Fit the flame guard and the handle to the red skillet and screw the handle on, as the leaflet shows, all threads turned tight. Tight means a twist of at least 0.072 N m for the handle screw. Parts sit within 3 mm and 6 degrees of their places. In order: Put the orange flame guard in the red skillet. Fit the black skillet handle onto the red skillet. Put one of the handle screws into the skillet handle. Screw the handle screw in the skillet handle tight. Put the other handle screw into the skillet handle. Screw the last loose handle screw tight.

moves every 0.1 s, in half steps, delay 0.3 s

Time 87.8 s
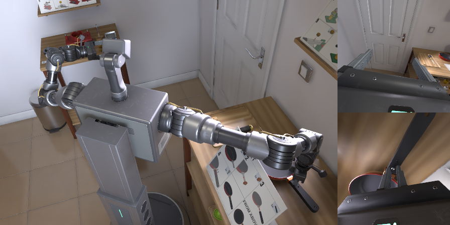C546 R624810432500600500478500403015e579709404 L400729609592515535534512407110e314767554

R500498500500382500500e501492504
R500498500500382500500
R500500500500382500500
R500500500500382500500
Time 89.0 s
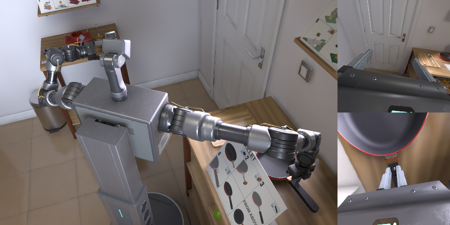C546 R624810432499600500592501539015e580703408 L400729609592515535534512407110e314767554

R500506502500500500485
R500506502
hold
hold
R500500498500508498500
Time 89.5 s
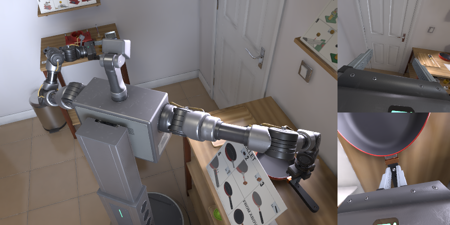C546 R624811433499600500592501539008e580704408 L400729609592515535534512407110e314767554

R500500498500546498500
R500500498500590500500
R500500498500612500500
R500500498500616500500e498516492
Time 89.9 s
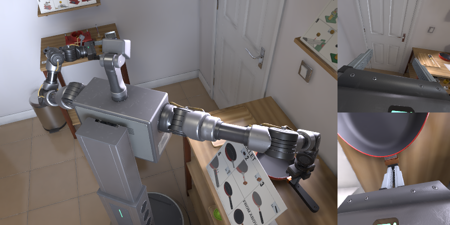C546 R624811433500600500596500527007e580704408 L400729609592515535534512407110e314767554

R500500498500618500500
R500500500500618500500
R500500500500618500500
R500500500500618500500
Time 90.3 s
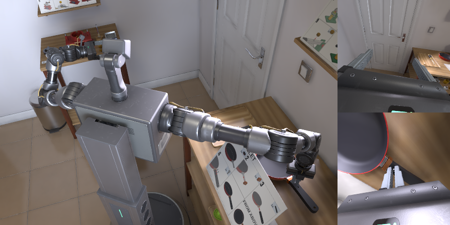C546 R624811432500600500586500449007e580706406 L400729609592515535534512407110e314767554

R498500500500620500500
R498500500500618500500e495514489
R499500502500618500500
R499500502500616500500
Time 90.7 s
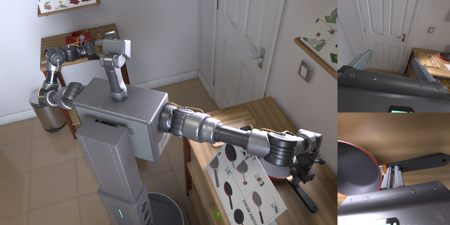C546 R624811432500600500520500402007e579708405 L400729609592515535534512407110e314767554

R499500502500616500500
R499500502500618500500
R500500502500618500500
R500500500500618500500e496514491
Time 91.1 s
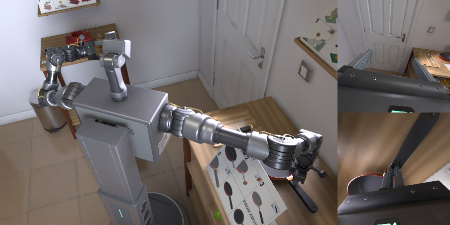C546 R624811432500600500441500420007e579710403 L400729609592515535534512407110e314767554

R500500500500616500500
R500500502502618500500
R500500500502618500500
R500500500500618500500
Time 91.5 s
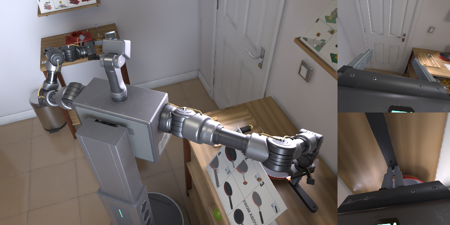C546 R624811432500600499400500490007e578713403 L400729609592515535534512407110e314767554

R500500500500618500500
R500500500500618500500e499514496
R501500498500618500500
R501500498500616500500
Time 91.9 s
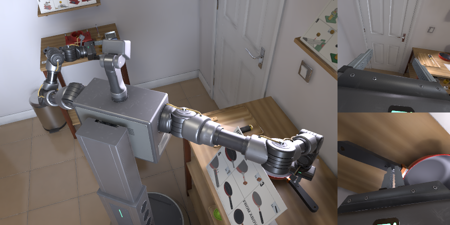C546 R623811432500600500426500567007e578714402 L400729609592515535534512407110e314767554

R499500496500618500500
R500500498500610500510e497516495
R500500498500572500505
R500500498500530500500
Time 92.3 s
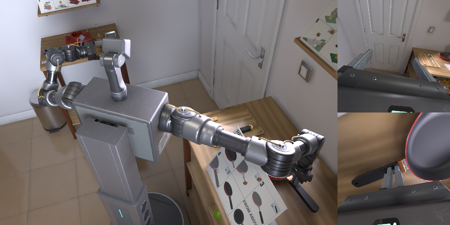C546 R624811432500600500500500600007e578716401 L400729609592515535534512407110e314767554

hold
hold
hold
hold
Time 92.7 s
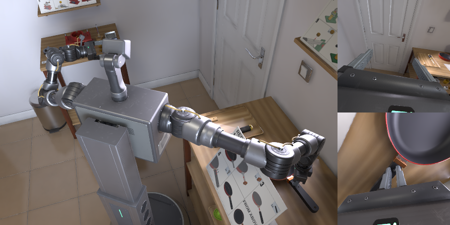C546 R624811432500600500532500595012e577718400 L400729609592515535534512407110e314767554

R500496500
R500492500500492500503
R500492500500454500500
R498496500500412500500
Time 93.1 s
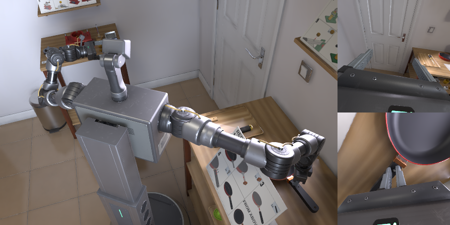C546 R623811432500600500532500595012e577718400 L400729609592515535534512407110e314767554

R498500500500386500500
R500500502500382500500
R502500500500382500500
R500500500500382500500e503494505
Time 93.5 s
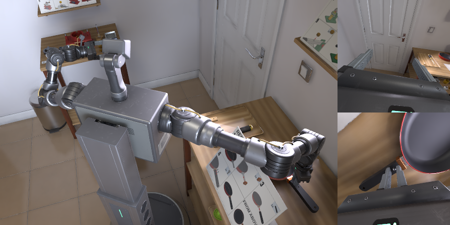C546 R623810432500600500480500598015e577716401 L400729609592515535534512407110e314767554

R500500500500382500500 Le505502503
R500500502500382500500
R500500500500382500500
R500498500500382498500
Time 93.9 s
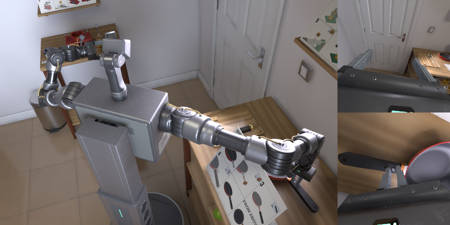C546 R624810432500600500414500551015e578714401 L400729609592515535534512407110e314767554

R500500500500382498500
R500500498500382500500
R500500502500382500500
R500500500500382500500
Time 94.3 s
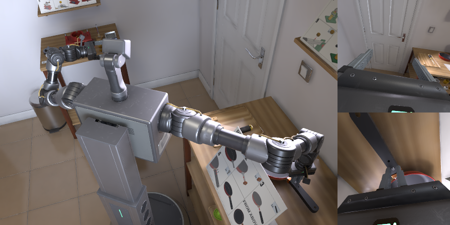C546 R624810432500600500404500471015e578712402 L400729609592515535534512407110e314767554

R500500500500382500500e500494502
R500498500500382500500
R500500500500384500500
R500500500500382500500
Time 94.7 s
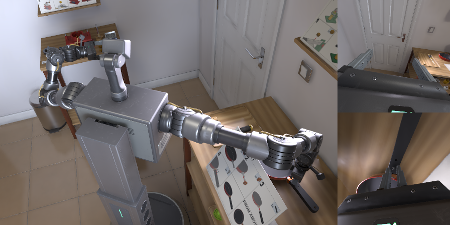C546 R624810432500600500458500409015e579710404 L400729609592515535534512407110e314767554

R500500500500382500500
R500500500500382500500e501490504
R500500500500384500500
R502498501500384500500
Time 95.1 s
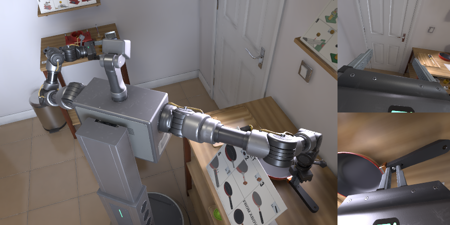C546 R624810432500600500539500408015e579707405 L400729609592515535534512407110e314767555

R500500500500382500500
R500500502500382500500e501492504
R500500500500382500500
R500500500500390500500
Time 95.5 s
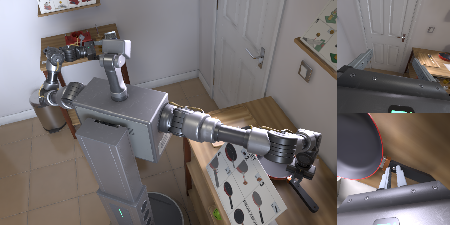C546 R624810432500600500594500467015e580705406 L400729609592515535534512407110e314767554

R500500500500428502500
R500500500500470502500
hold
R500500500
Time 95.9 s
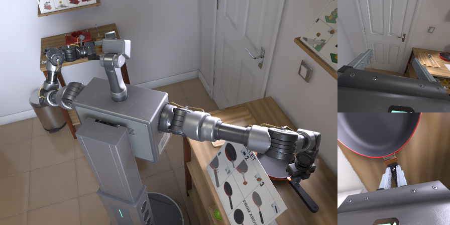C546 R624810432500600500593500537015e580703408 L400729609592515535534512407110e314767554

hold
R500502500
R500506500
R500506500500500500485
R500504500
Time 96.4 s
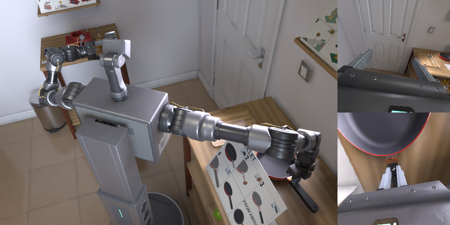C546 R624810432500600500592500539015e580703408 L400729609592515535534512407110e314767554

hold
hold
R500500500500526500500
R500500500500570500500
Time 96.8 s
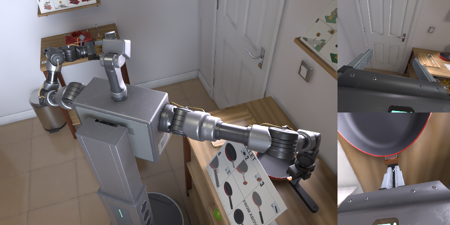C546 R624811432500600500592500539007e580704408 L400729609592515535534512407110e314767554

R500500500500604500500
R500500498500616498500e495514487
R498500499500618500500
R498500499500618500500
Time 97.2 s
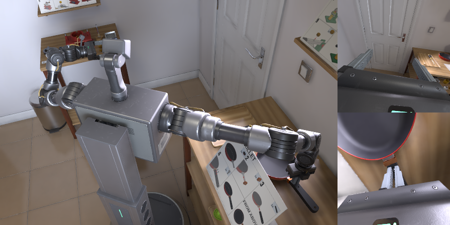C546 R624811433500600500600500498007e580705408 L400729609592515535534512407110e314767554

R500500500500616500500
R500500500500616500500
R500500500500618500500
R498500500500618500500e499516494
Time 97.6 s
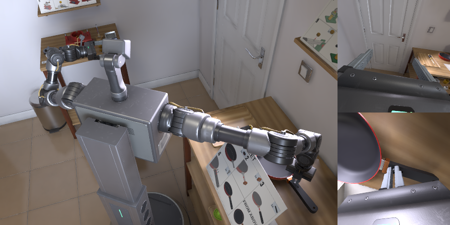C546 R624811432500600500566500425007e580707406 L400729609592515535534512407110e314767554

R498500500500618500500
R499500502500618500500
R499500502500618500500
R499500502500618500500
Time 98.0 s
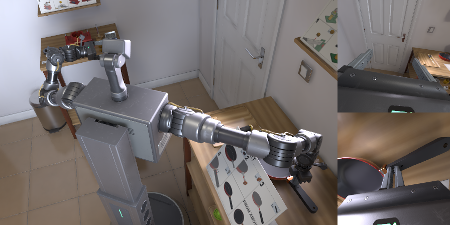C546 R624811432500600500489500401007e579710404 L400729609592515535534512407110e314767554

R499500502500618500500e496512491
R500500500500618500500
R500500502502618500500
R500500500500618500500
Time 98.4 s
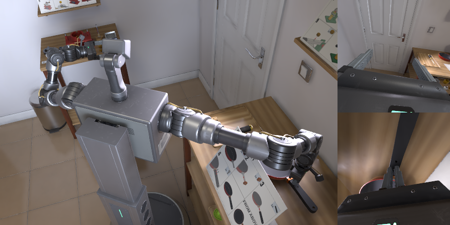C546 R624811432500600499419500442007e579711403 L400729609592515535534512407110e314767554

R500500500500618500500
R500500500500618500500e499514496
R500500500500618500500
R500500500500616500500
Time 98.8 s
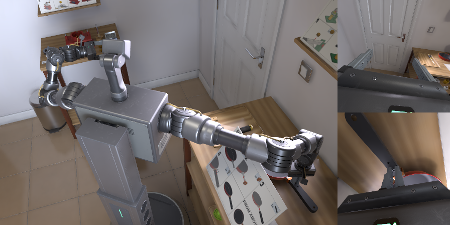C546 R624811432500600499402500521007e578713403 L400729609592515535534512407110e314767555

R500500498500618500500
R500500498500618500500e497516495
R500500498500592500510
R500500498500548500505
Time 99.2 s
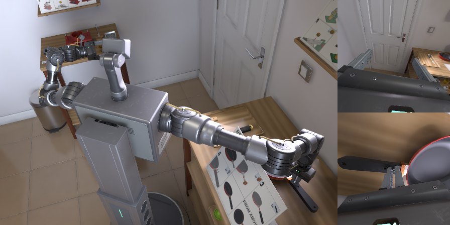C546 R624811432500600500450500587007e578715402 L400729609592515535534512407110e315767554

hold
hold
R500498500
R500494500
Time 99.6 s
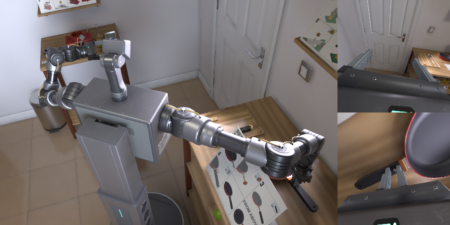C546 R623811432499600500491500600013e578717401 L400729609592515535534512407110e314767555

R500492500500476500500
R500494500500432500500
R500498502500396500503
R500500502500384500500
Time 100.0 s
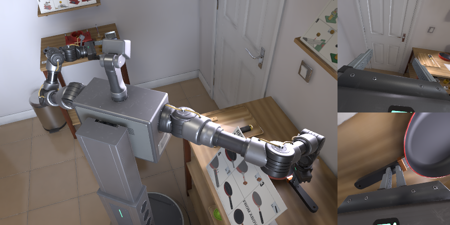C546 R623810432500600500485500599012e578717401 L400729609592515535534512407110e314767555

R500500502500382500500
R502500501500384500500e503494503
R502500501500384500500
R502500501502384500500
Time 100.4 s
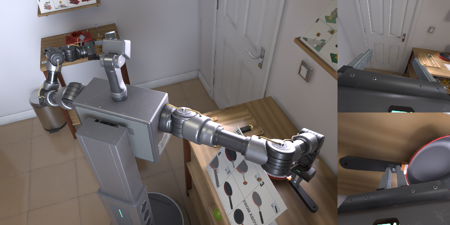C546 R624810432500600500420500561015e578714402 L400729609592515535534512407110e314767555

R500500500500408500500
R500500500500452500500
R500500502500486500500
R500500500
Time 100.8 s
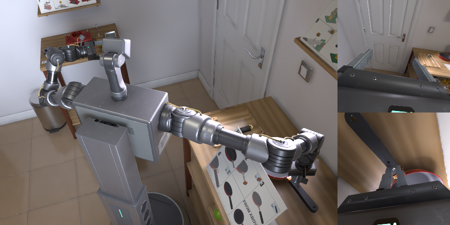C546 R624810432500600500401500488015e579712403 L400729609592515535534512407110e315767554

hold
hold
R498504500
R498508499500500500484
hold
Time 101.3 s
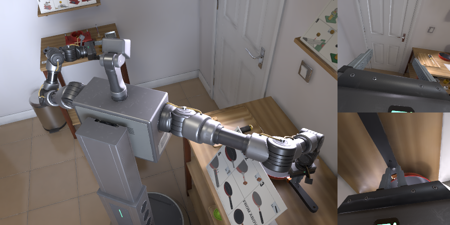C546 R624810432500600500402500482015e579712403 L400729609592515535534512407110e315767554

hold
hold
R500500500500506500500
R500500500500534500500
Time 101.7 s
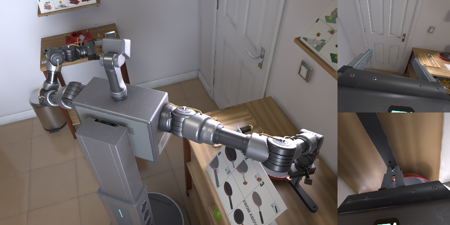C546 R624811432500600500402500482008e579712403 L400729609592515535534512407110e315767554

R500500500500568500500
R500500500500584500500e496510493
R500500500500588500500
R500500498500590500500
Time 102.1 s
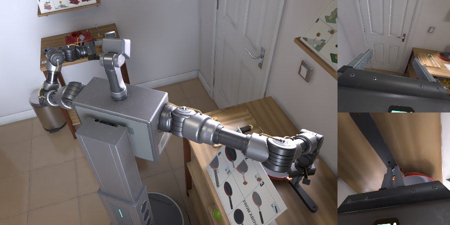C546 R624811432500600500400500505007e579713403 L400729609592515535534512407110e315767554

R500500498500590500500
R500500498500588500500
R500500498500584500500
R500500498500554500500
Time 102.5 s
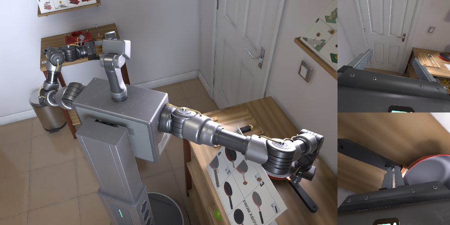C546 R624811432500600500422500563007e578715402 L400729609592515535534512407110e314767555

R500500498500522500500
hold
hold
R500500500500500500510
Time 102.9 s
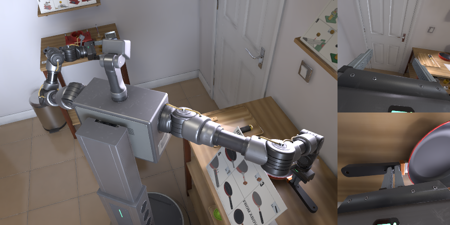C546 R623811432500600500452500588007e578715402 L400729609592515535534512407110e314767555

R500500500500500500505
hold
R500500500
R500498500
R500488500e496504493
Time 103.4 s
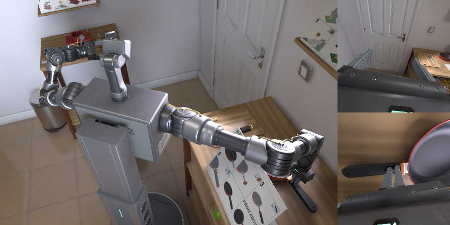C546 R623811432500600500453500588012e578715402 L400729609592515535534512407110e314767555

R500478500500492500512
R500480500500456500500
R500490500500416500500
R500498500500394500500
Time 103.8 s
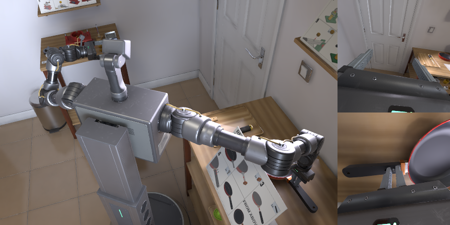C546 R623810432500600500452500588012e577716401 L400729609592515535534512407110e314767555

R500498500500388500500
R500496500500390500500e500492500
R498496500500390500500
R500496500500388500500
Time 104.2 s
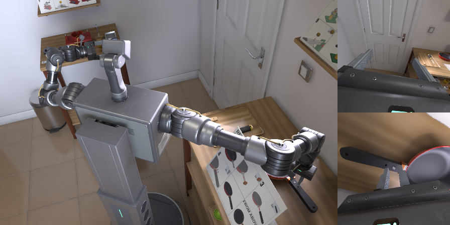C546 R623808432500600500412500547024e578713401 L400729609592515535534512407110e314767555

R500498500500396500500
R500498502500432500500
hold
hold
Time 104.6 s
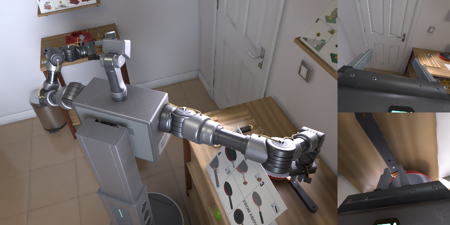C546 R623807432499600500404499471024e578711402 L400729609592515535534512407110e314767554

hold
R494492520499494496500
R488484544500486490500
R482478570499480486500e500506498
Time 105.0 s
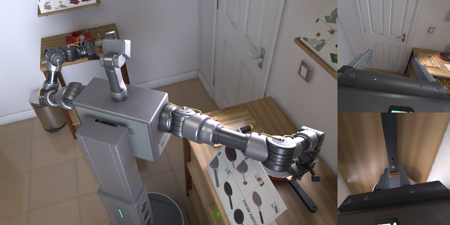C546 R624807432499600500412499452024e578710402 L400729609592515535534512407110e314767554

R476480588498476484500
R473484601498472482500
R470488606498468482500
R468490606500466484500
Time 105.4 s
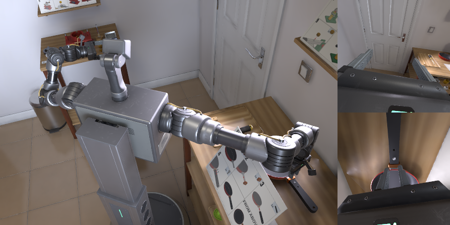C546 R621804442507600500418505443024e578711402 L400729609592515535534512407110e314767555

R464492607501466485500
R460494608501468485500
R455496607501468487500
R451496606502466489500
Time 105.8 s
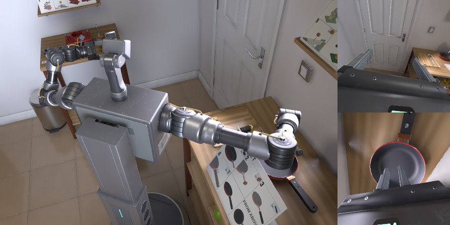C546 R614801464519598502434514426024e583714410 L400729609592515535534512407110e314767555

R446496603502464491500
R442498602501464494500
R435500598500464498500e525524589
R430502595498464500500e521510596
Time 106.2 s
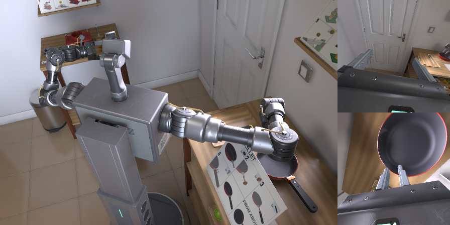C546 R604800485527596508455520413024e588721423 L400729609592515535534512407110e314767555

R427500591498464500500e517498597
R419504585497464503500e511496600
R416504581496466507500e506484603
R412506578492466510500e502474611
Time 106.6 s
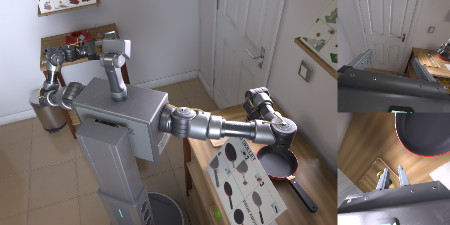C546 R590800505525596514479520404024e592724443 L400729609592515535534512407110e314767555

R408506573490466511500e492466613 Le500502500
R405508570490464511500e484460615
R403508568488464511500e473454621
R404510562486466511500e466454619
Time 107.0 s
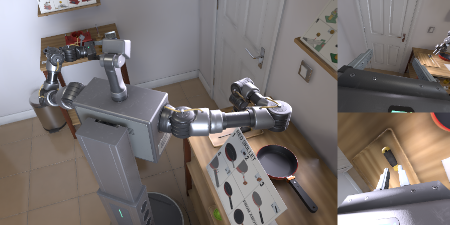C546 R573801521517597516503515401024e592719465 L400729609592515535534512407110e314767554

R405512559486468511500e456470617
R406516555486470510500
R413524549488472509500
R429530539490476509500
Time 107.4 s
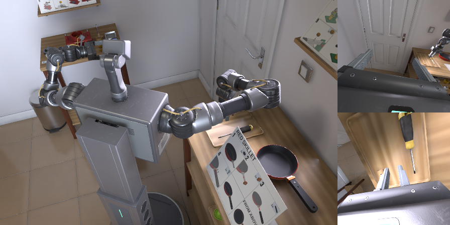C546 R553803534507599510526507404024e584711490 L400729609592515535534512407110e314767555

R449538528491482506500
R471540515
R487534507
R498522500
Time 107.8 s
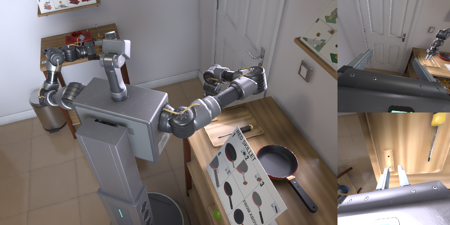C546 R536808544500600501543501410024e575715507 L400729609592515535534512407110e314767555

hold
hold
R500498500500498500500
hold
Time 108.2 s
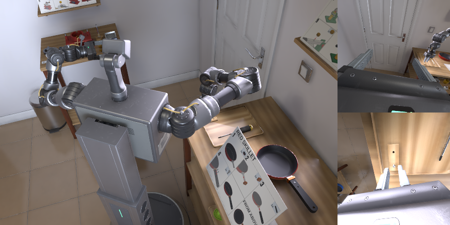C546 R534814545500600500545500411024e574718509 L400729609592515535534512407110e314767555

R500500500500500500500
hold
hold
hold
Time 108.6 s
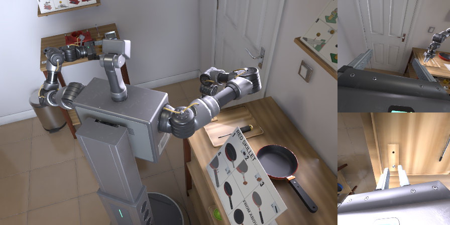C546 R534814545500600500546500411024e574718509 L400729609592515535534512407110e314767555

R500504500500500500496
R500512500500500500493
R502518500
R502518500
R501518498
R500516498
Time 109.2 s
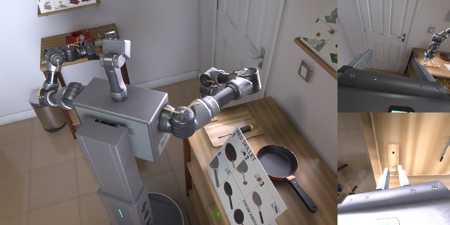C546 R534816545500600500546500411017e574720509 L400729609592515535534512407110e314767555

hold
hold
hold
R500500500500500500483
